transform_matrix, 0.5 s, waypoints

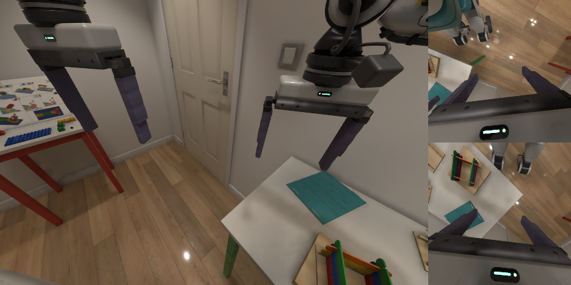R 434 -73 280, 0 0 -100, 0 100 0, 128. L 333 289 348, 0 0 -100, 0 100 0, 128. Base. Head 17 37. Camera 154 25 504, 76 23 -60, 29 -96 0
right matrix: -1.000 0.000 -0.001 0.434 0.000 1.000 0.002 -0.073 0.001 0.002 -1.000 0.280; gripper: 0.128
left matrix: -1.000 -0.002 -0.001 0.333 -0.002 1.000 0.002 0.289 0.001 0.002 -1.000 0.348; gripper: 0.128
base: 0.000 0.000 0.000
head: 0.292 0.649

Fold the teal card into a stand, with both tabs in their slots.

right matrix: -1.000 0.000 0.000 0.434 0.000 1.000 0.001 -0.072 0.000 0.001 -1.000 0.280
left matrix: -1.000 -0.003 0.001 0.331 -0.003 1.000 0.001 0.290 -0.001 0.001 -1.000 0.349
base: 0.009 0.000 -0.024
